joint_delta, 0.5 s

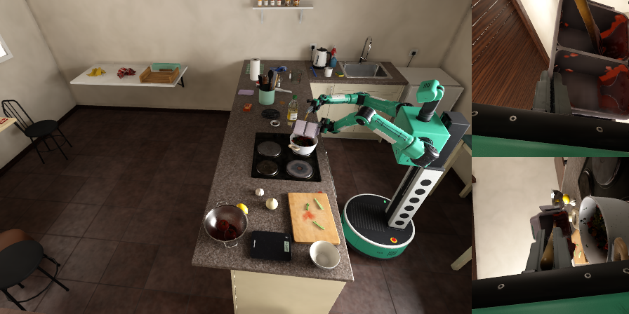R joints 72 52 -67 85 -36 32 21, 759 -214 240, 52 85 -11, 0 -12 -99, 8. L joints 115 -17 -141 83 36 -111 -159, 706 -23 259, 79 47 39, 11 51 -85, 2. Torso joints 637. Base. Camera 834 1633 1305, 21 -73 -65, -97 -25 -3

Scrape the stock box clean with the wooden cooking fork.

R667504358503395531640492 L505502505505500504501498 T497 B500500500
